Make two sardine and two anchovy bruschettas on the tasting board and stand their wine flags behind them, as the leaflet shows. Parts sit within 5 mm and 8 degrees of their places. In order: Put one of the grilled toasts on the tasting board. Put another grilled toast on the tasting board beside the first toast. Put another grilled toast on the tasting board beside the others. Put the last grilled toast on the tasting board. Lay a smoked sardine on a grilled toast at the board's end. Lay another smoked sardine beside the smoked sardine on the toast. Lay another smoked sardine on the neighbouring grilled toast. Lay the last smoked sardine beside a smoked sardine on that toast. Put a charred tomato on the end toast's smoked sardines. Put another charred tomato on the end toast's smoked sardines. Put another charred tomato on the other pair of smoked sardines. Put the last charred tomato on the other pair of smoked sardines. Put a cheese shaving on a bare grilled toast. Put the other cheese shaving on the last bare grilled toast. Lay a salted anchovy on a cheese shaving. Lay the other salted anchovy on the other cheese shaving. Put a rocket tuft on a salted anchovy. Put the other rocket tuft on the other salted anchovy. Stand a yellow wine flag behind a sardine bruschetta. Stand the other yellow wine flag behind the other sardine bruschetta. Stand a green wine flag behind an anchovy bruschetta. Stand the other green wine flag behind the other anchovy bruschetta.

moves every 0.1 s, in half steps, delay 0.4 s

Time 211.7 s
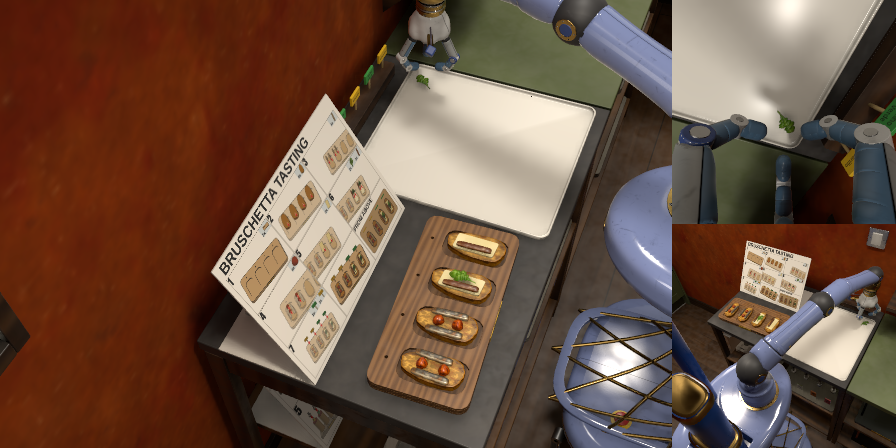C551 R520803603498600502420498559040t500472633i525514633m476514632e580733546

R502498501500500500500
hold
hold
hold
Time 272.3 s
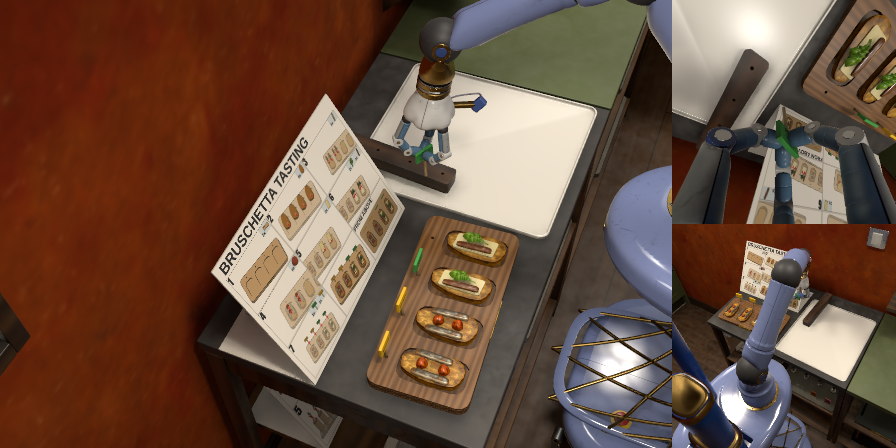C551 R513784514489599489477487404004t500491632i511507633m493503632e594689517

R501548483497488501500
R502526496
R500512500t500505497i489493492m508496493
Rt500503497i490494493m507497494
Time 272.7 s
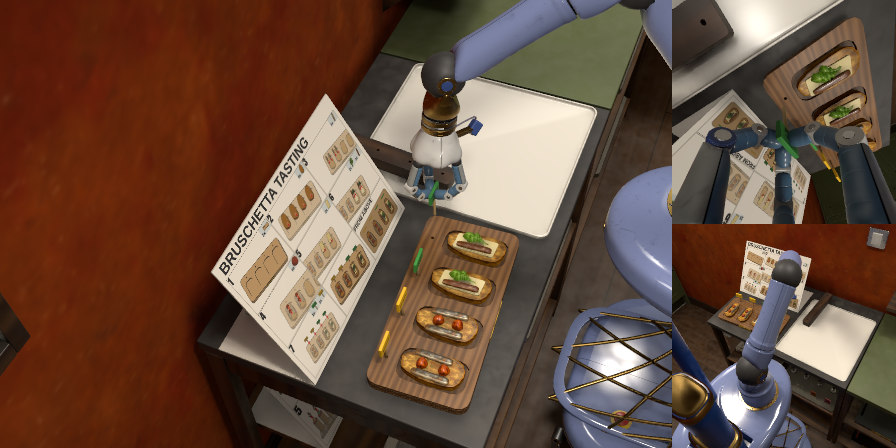C551 R514792496493598481518482403004t500491632i511507633m493503632e588693518

hold
Rt500503498
Rm507498495
hold
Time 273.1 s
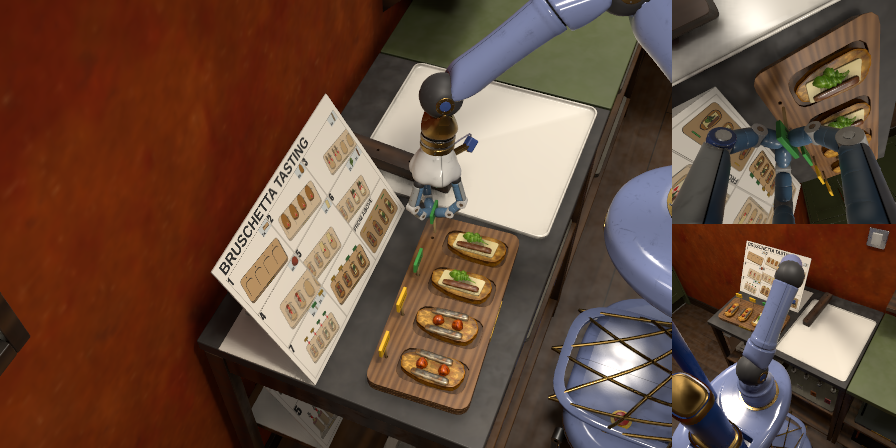C551 R514798495494598480520482404004t500491632i511507633m493502632e587695519

hold
R498506499501502503500
R497514501500502504500
R497516501500502504500
R499514502m508499494
R501510498
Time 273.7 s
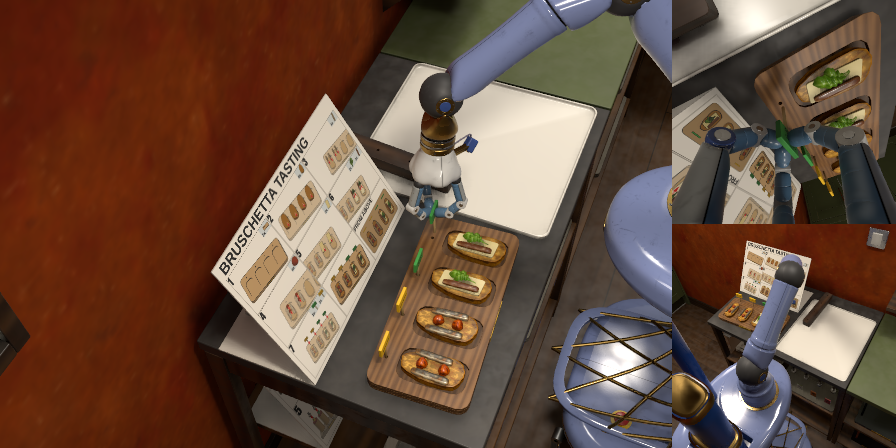C551 R513798495493598480520482404004t500491632i511506633m493502632e587695519

R501508498
R500508500
R500508500
hold
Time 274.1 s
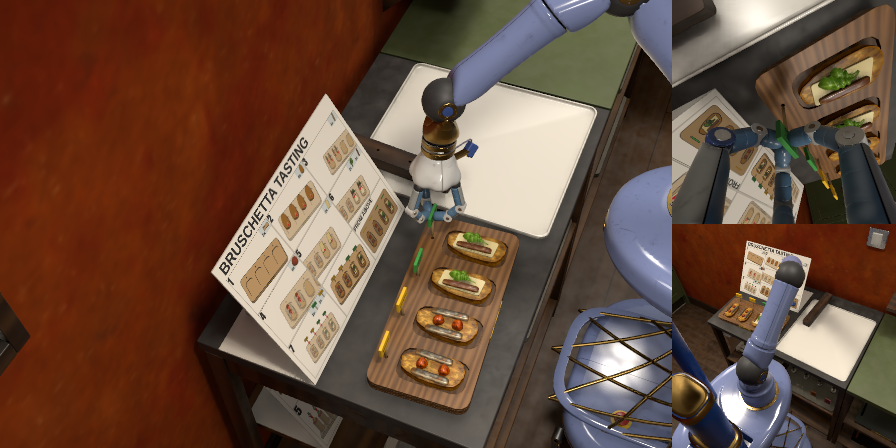C551 R513801495491598480519482404004t500491632i511506633m493502632e586696519

R500502500
hold
hold
hold
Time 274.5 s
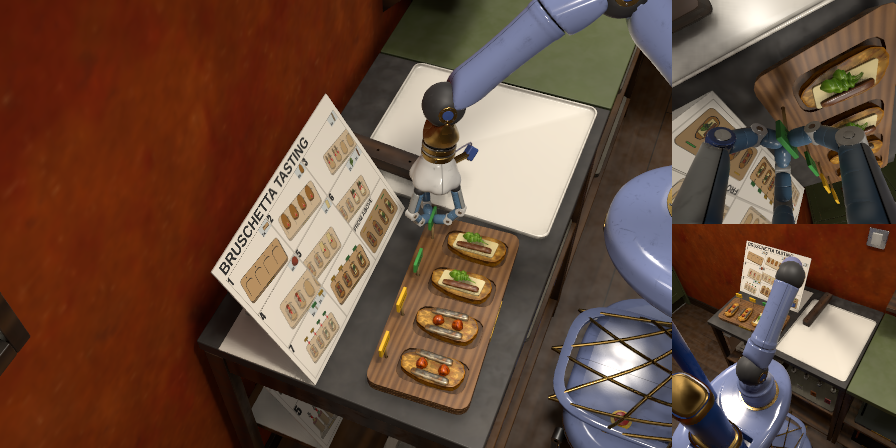C551 R513803495491598480520482404004t500491632i511506633m493502632e586696520

R500506500
R500512500t500503499i489494492
R500514500
R502510501
R502506501i490495493m509499493
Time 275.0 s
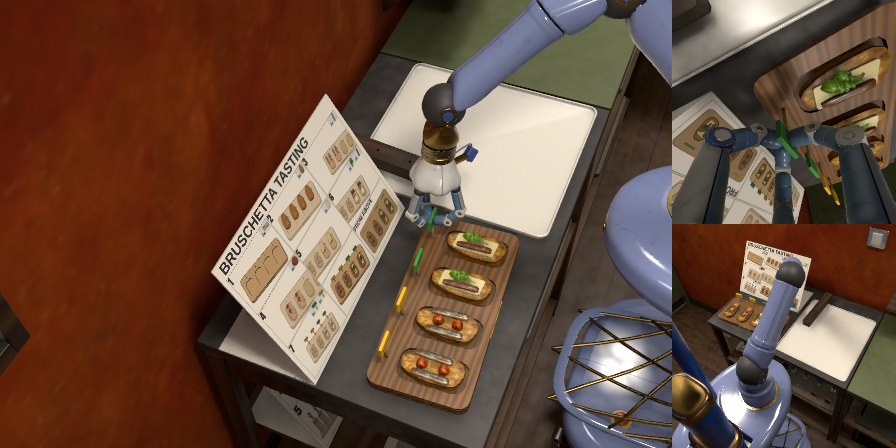C551 R513803495491598480520482404004t500491632i511506633m493502632e585697520

hold
hold
hold
hold
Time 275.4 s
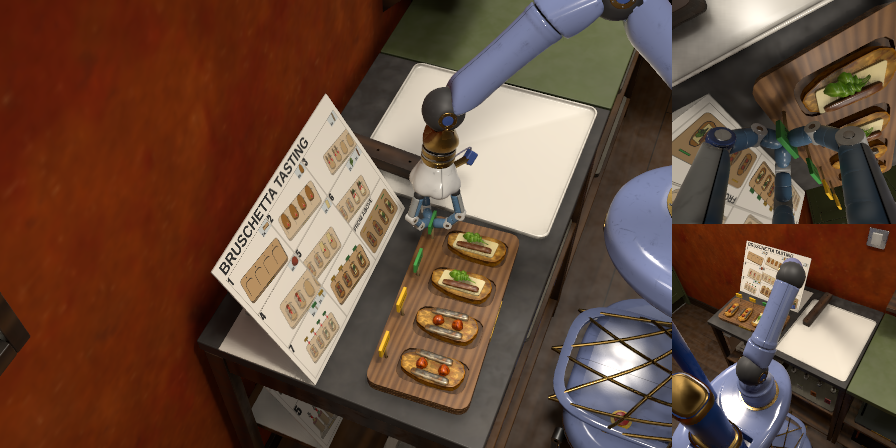C551 R513806495491598480520482404004t500491632i511507633m493502632e585698520

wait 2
R500500500t500502500i491495494m507499495
R500502500t500501500i497498498m503500498
Rt500499500i501500500m499500500
Rt500498500i501501500m499501500
Rt500497500i501501500m498501500
R500498500t500497500i502501500m498502500
R500492500t500495500i504502500m494504500
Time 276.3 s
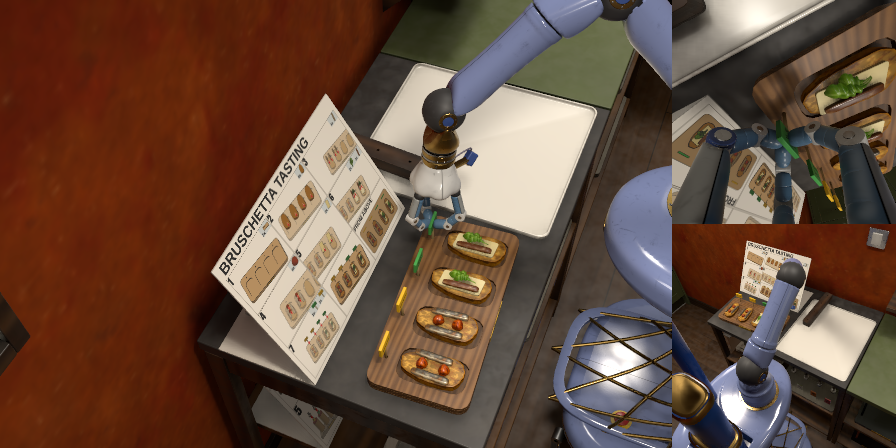C551 R513806495491598480520482404005t500490632i512507633m493503632e584698520

R500480500t500490500i509505499m489507500
R500466500t500491501i507504500
R500454500i503502500m493505500
R500456500t500497500
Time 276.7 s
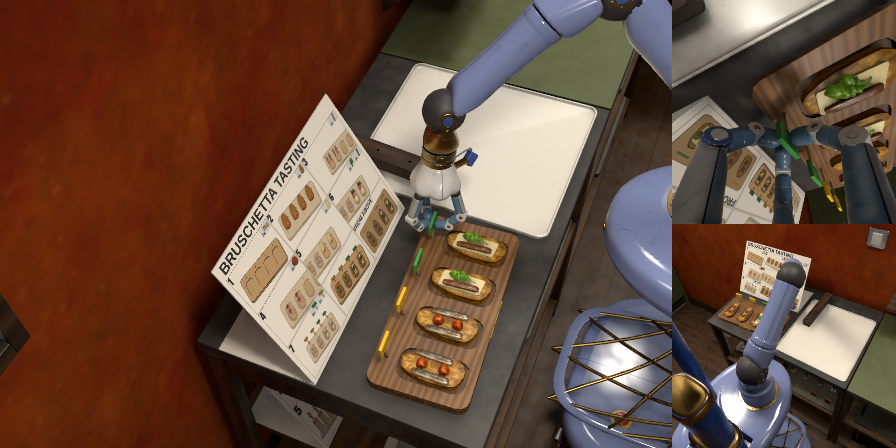C551 R513805495491598480520482404012t500487632i514509633m490505632e585697520

R500466500
R500480500t500499500
hold
hold
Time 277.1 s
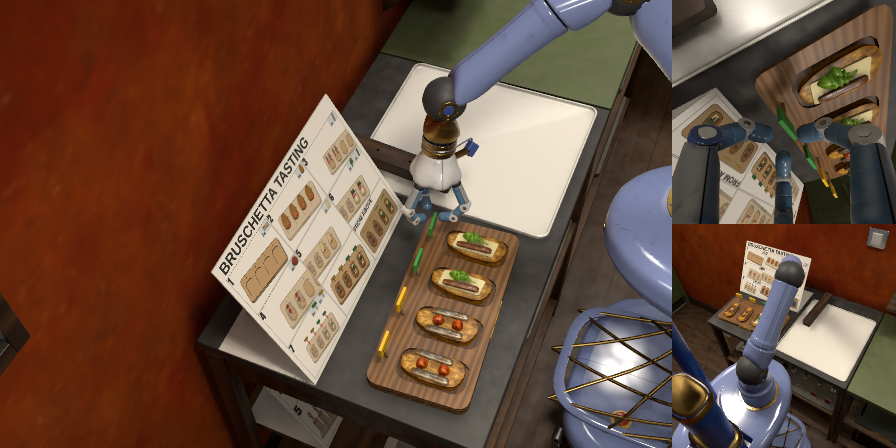C551 R513797495490598480520483403030t500478633i520512633m480511632e588694519

hold
R502500520501512498500t500494500i505503500m495503500
R504500541500528494500t500490502i510505503m491506503
R505502565502548490500t500488507i514508510m487508510
R501504579504568486500t500483513i515509513m488507512
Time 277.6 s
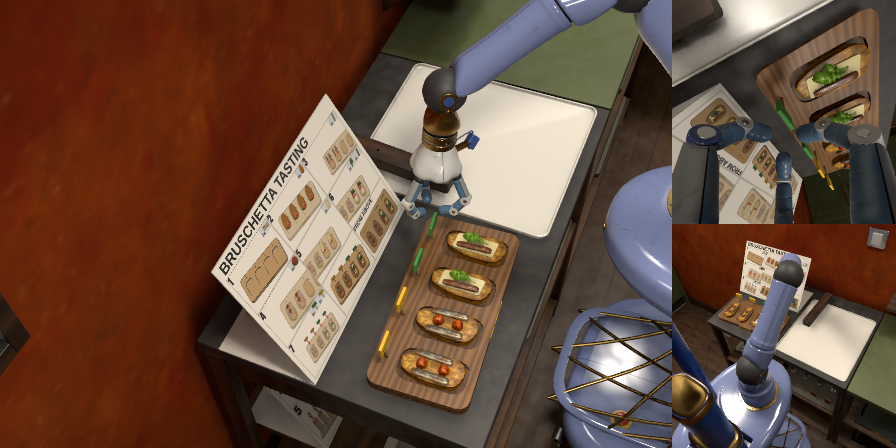C551 R513795495491598480519482404031t500477633i520512632m480511632e589693519

R497502588504582484500t500485511i513507510m487507510
R493502588505590483500t500490506
R488502586506594485500
R479502585507596488500
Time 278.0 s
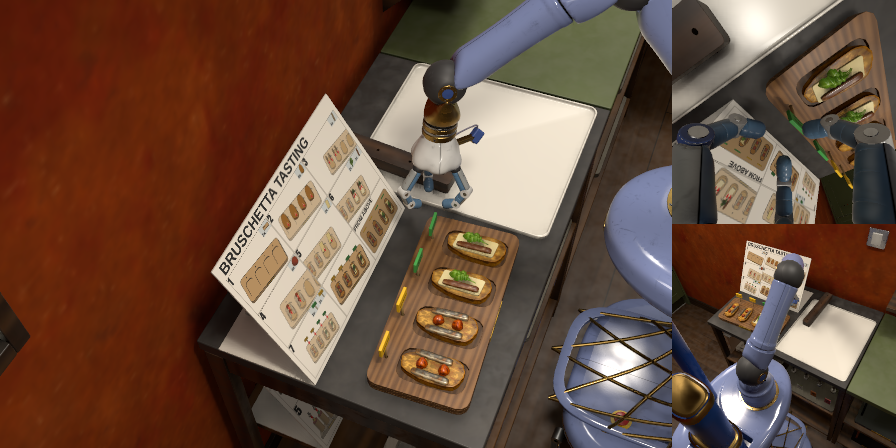C551 R514795505491598484493483402056t500465638i531518639m469518639e590693519

R469502583508596491500
R460502583508592492500
R454504583508586497500
R455510581507574499500
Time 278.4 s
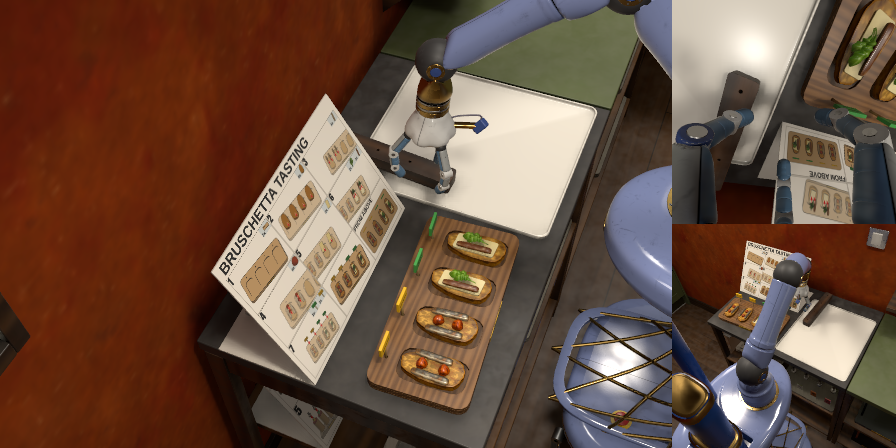C551 R512796524494600492432490427079t500452647i542524647m459523646e586695518

R467524558507544499500
R480534531504516500500
R493526512
R498510504
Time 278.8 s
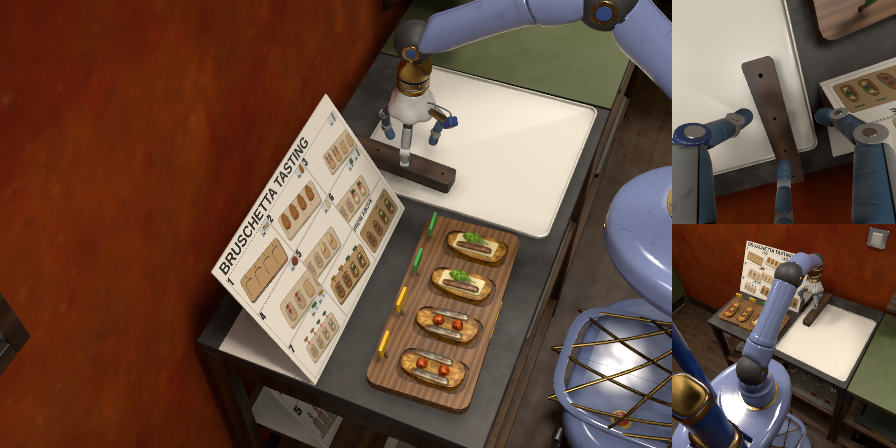C551 R504796542496600500401496484080t500452647i542524647m459524646e577705518

hold
hold
hold
hold
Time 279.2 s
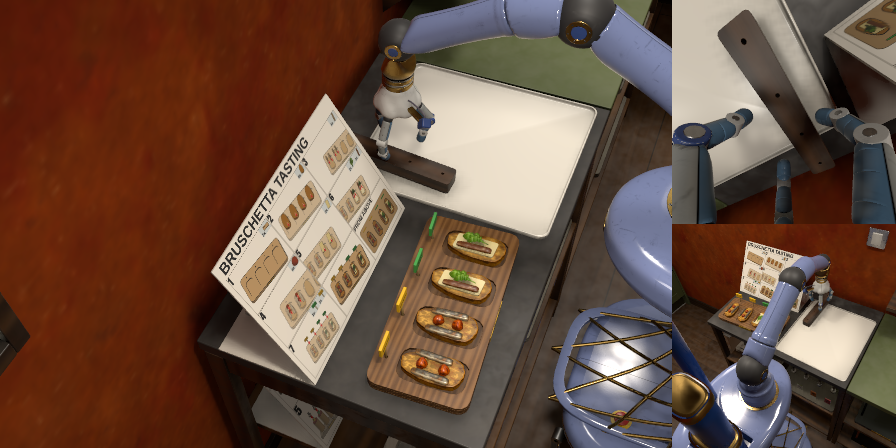C551 R500801549497600503400497497080t500452647i542524647m459524646e574710520

hold
R500516500
R498532499
R498544499
R498548499
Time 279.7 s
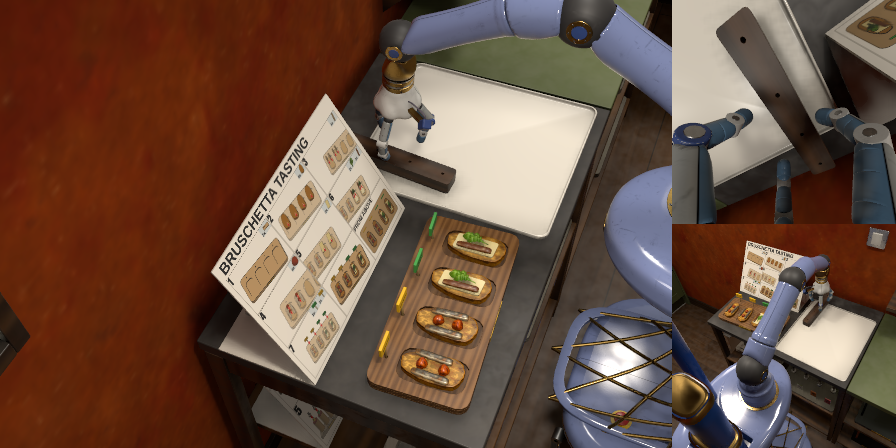C551 R500802548497600503400497497080t500452647i542524647m459524646e574710519

R500540500
R500526500
R500512500
R500504500
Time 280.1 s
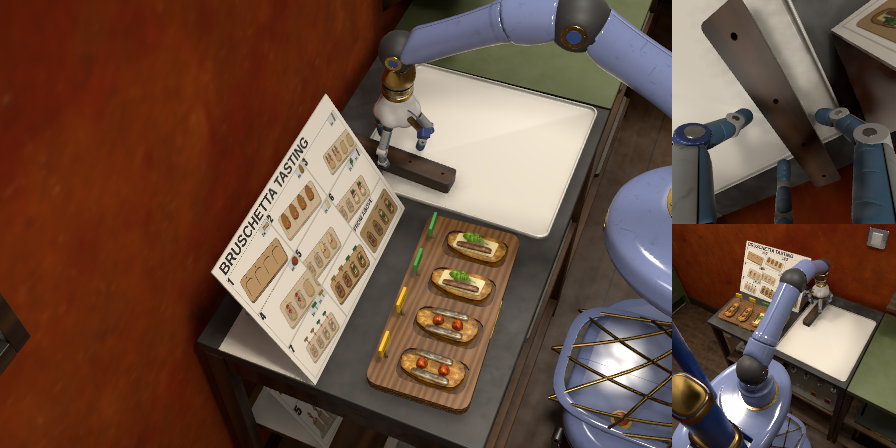C551 R500811548497600503400497497080t500452647i542524647m459524646e572714520

hold
hold
Rt500503500i497499500m502499500
Rt500508495i493496495m507496495
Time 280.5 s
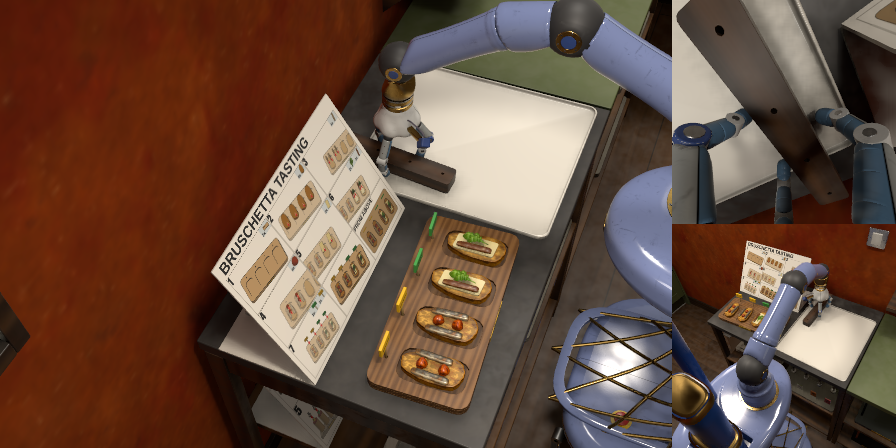C551 R500814548497600503400497497080t500452647i542524647m459524646e571715520

Rt500512490i489494490m510494490
Rt500508496i496498500m504498500
Rt500506499i492496499m507496499
Rt500509500i486492498m513493499
Rt500512497i482489493m517491494
hold
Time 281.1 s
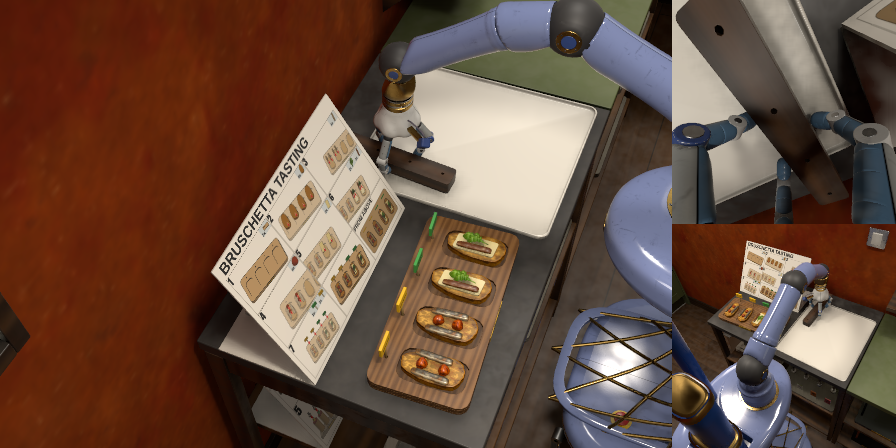C551 R500814548497600503400497497061t500462640i534520641m467519640e571715520

Rt500509496i481489492m511498496
Rm509501497
Ri482489492
Rm509502497
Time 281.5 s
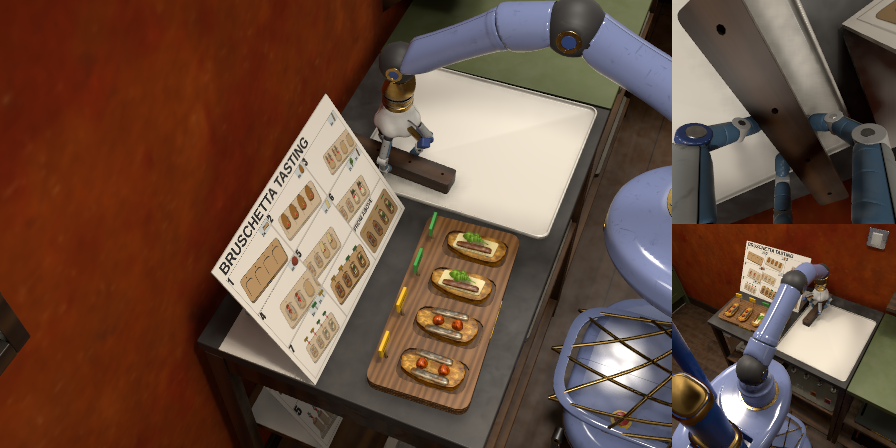C551 R500814548497600503400497496052t500467641i534520643m473512640e571715520

R500496500
R500488500
R500482500t500506498i482487492m509503498
R500484500
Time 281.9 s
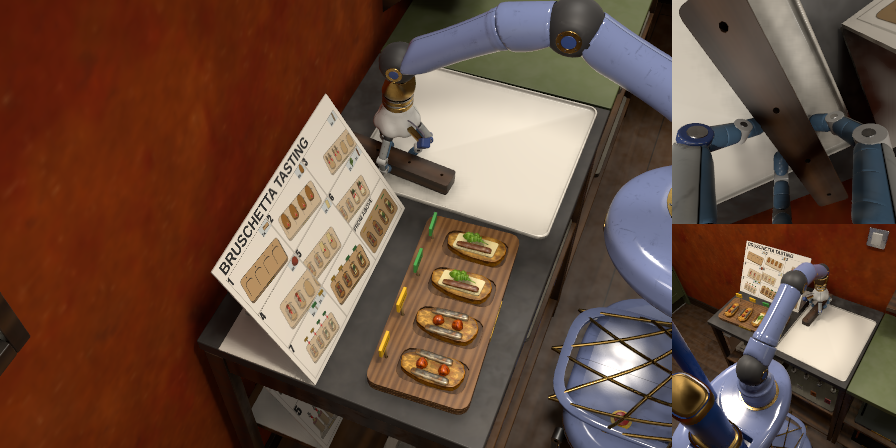C551 R500814548497600503400497496050t500469639i534520642m475511639e571715520

R500490500i483487492m509504497
hold
Rm509505498
Ri481490493m508498497
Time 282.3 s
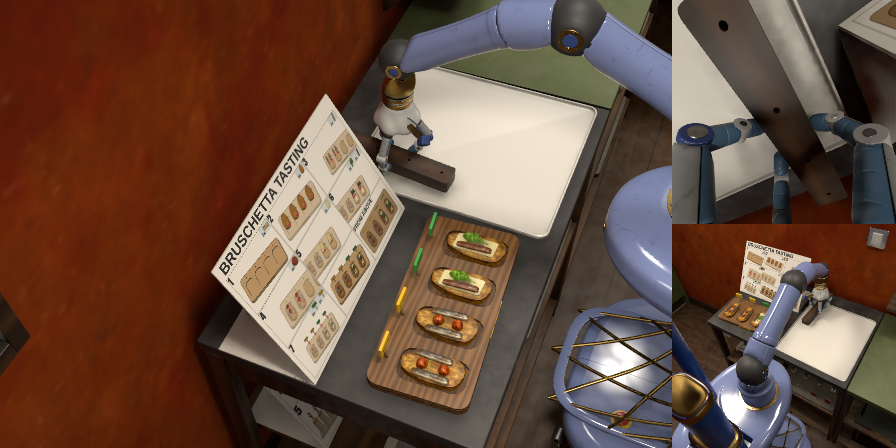C551 R500811548497600503400497497050t500469640i534520642m475511639e571714520

hold
hold
R506494511498488499500i482489493m509500497
R511492526498476499500i482488493
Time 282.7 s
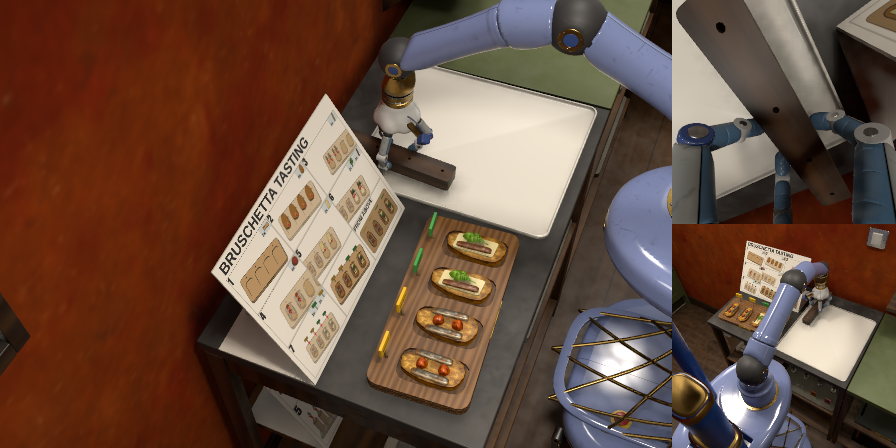C551 R500811548497600503400497497050t500469639i535520642m475512639e571714520

R513492540497464497500m509501497
R514496549498454495500
R509498556499450497500m509502498
R504498558499450497500
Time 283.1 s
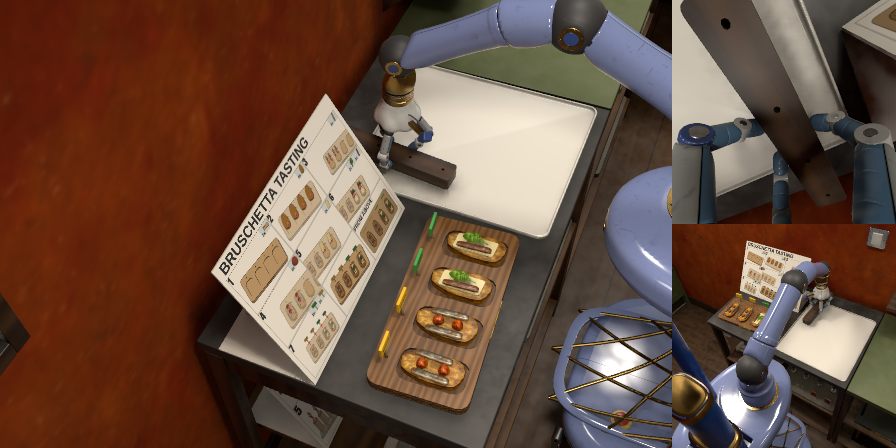C551 R501810552497600502401498485049t500470639i534520642m475510639e572714522

R498498556501450498500
R496500557502448501500i482488493
R490498554502448501500
R484498554504448502500
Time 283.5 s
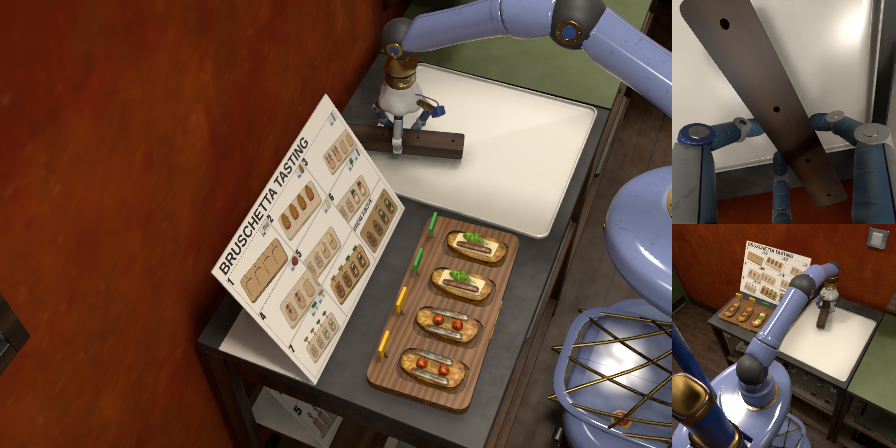C551 R503810562500600500411500455049t500470639i534520642m475510639e573720530

R480498548507450503500
R477494544513450505500
R474492541518450510500
R469494537517452511500
